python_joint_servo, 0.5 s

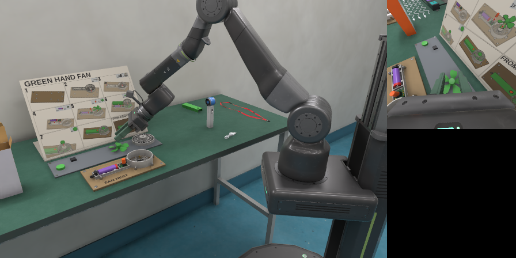R joints 17 51 78 77 27 81, 710 -118 859, 73 23 -64, 30 -95 0, 31. Torso joints 429. Base. Camera 312 840 1335, 11 -91 -41, -99 -12 0
arm.servo_j([0.305, 0.893, 1.356, 1.339, 0.467, 1.411])
arm.gripper.move(0.031)
torso.move(0.429)
base.move(0.000, 0.000, 0.000)

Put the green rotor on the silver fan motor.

arm.servo_j([0.309, 0.939, 1.353, 1.424, 0.452, 1.323])
